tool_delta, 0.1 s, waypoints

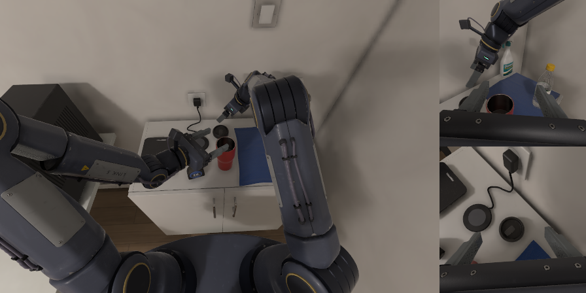R 33 577 618, -41 85 32, 57 -4 82, 106. L -13 479 384, 74 21 64, 65 0 -76, 78. Camera 746, 0 80 60, 100 0 0

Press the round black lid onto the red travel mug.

R494498552508508493500 L502451458508500498500
